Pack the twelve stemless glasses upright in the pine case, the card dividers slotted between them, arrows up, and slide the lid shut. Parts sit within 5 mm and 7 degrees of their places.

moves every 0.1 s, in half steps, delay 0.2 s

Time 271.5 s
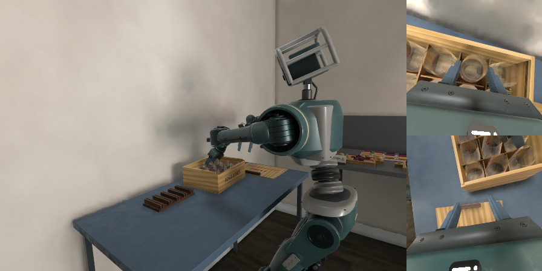C509 R563582605472587460419500558063e651533606 L506598595451579537559499581059e518540502

hold
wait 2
L500498500
L500494500
L500478500
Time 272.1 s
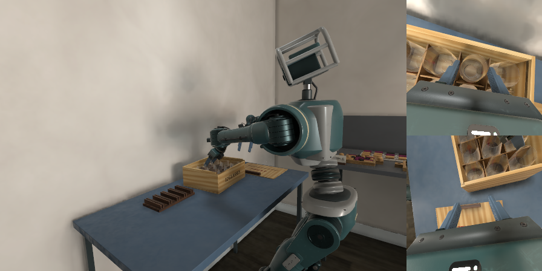C509 R563582605472587460419500558063e651533606 L506598595451579537559499581065e518540502

L500460500
L500444500
L500438500e491460502
L497444500
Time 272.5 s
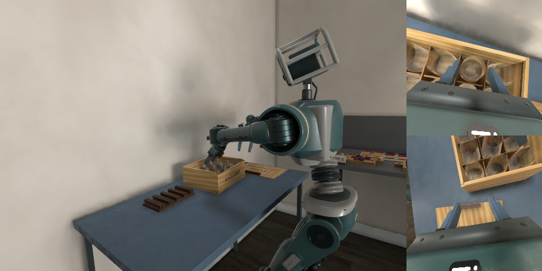C509 R563582605472587460419500558063e651533606 L506594595451579537559499581065e517538502

L498460501
L500480500
L500494500
hold
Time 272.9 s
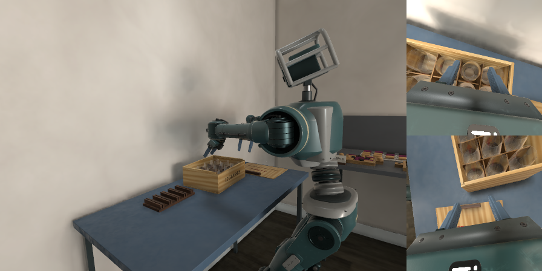C509 R563582605472587460419500558063e651534606 L506582595451579537559499581065e515531502

hold
B500499499
B500497490
B499494474
B498490456
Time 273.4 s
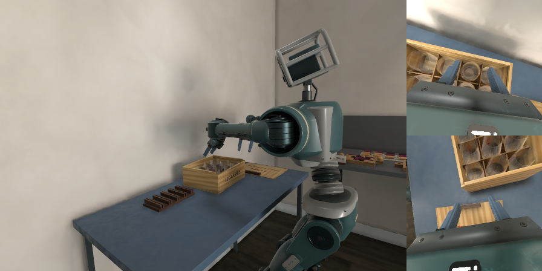C509 R564582606472587460419500559063e651534606 L506582595451579537559499581065e515531502

B498487444
B498485437
B498486437
B498487444
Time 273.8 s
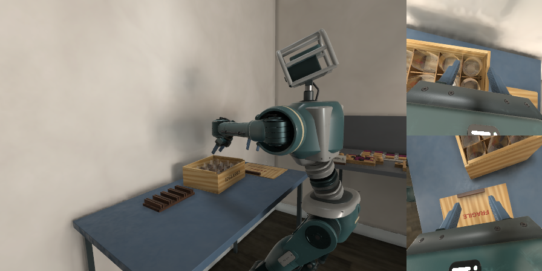C509 R582582613467587464426500568063e669534604 L523582609456579543568499573065e522531515

B498490457
B499494474
hold
hold
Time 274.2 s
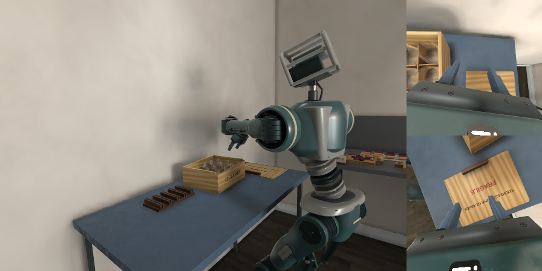C509 R609582620461587470439500579063e694534596 L551582626463579549579499561065e534531534

hold
hold
hold
R518500491 L506508491495498496461
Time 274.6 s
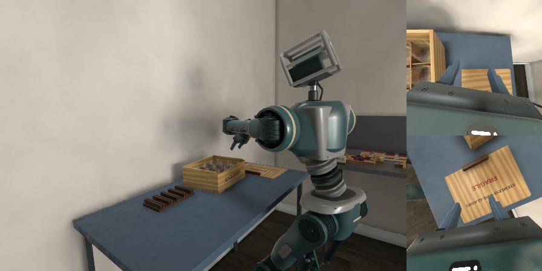C509 R611582620461587470440500580063e696534595 L553582627464579550580499560065e535531535

R538500481 L514516482490496493500
R565500470 L524524472484494489500
R583500461 L530532463478490487500
R592500456 L532538456475488483500
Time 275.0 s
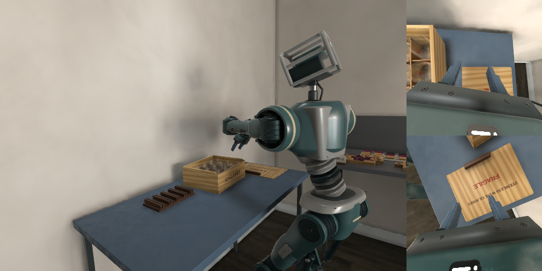C509 R615582618461587471440500580063e700533593 L554583625465582546580499561055e535531535

R597500456 L535538454474490482500
R597500456 L537538455473490480500
R595498457 L537538455471488481500
R591500458 L537538455472488483500
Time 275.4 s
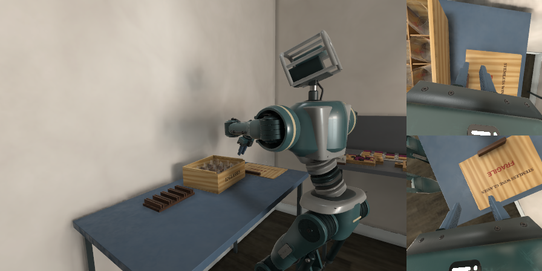C509 R635582609461587471440500580063e717531581 L561591617473592529575501566026e538535536

R583500461 L537538455474490482500
R565500470 L534540455475490483500
R543500481 L532542459476490485500
R520502490 L527542470480492487500
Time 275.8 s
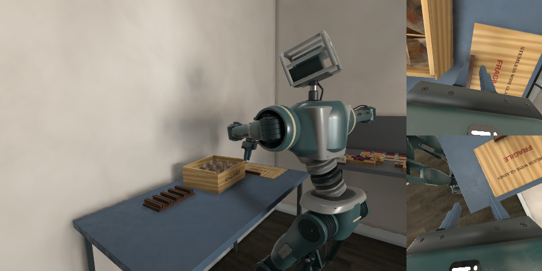C509 R654581600461587471440500580063e729525564 L570599607484598508570505572026e542540537

L517538480487494492500
R500500500 L507528490495498496500
L502518496499500498500
hold
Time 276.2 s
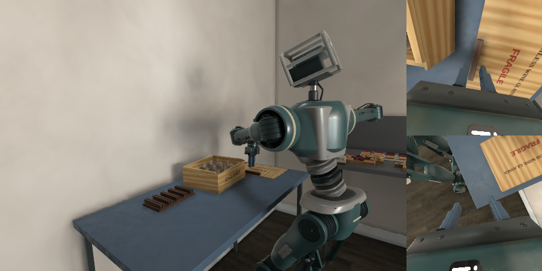C509 R660581598461587470440500580063e732524559 L575607600493600493566510575026e545545537

hold
hold
hold
hold
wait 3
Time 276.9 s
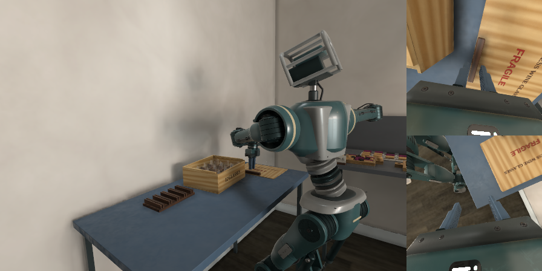C509 R660581598461587470440500580063e732524559 L575610599494600492566510575026e546547536

hold
L497510500
L497522500
L498530501
L500532503
L498526501
L498520501
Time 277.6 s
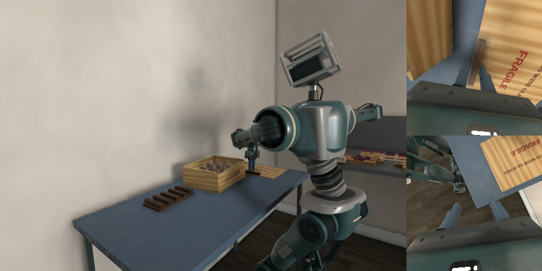C509 R660581598461587470440500580063e732524559 L575614600494600492566510575026e547548536

hold
hold
L500504500500500500475
hold
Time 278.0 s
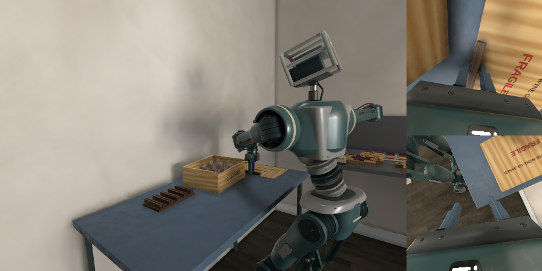C509 R660581597461587470440500580063e732524559 L575617600494600493566510575025e548550536

hold
hold
hold
hold
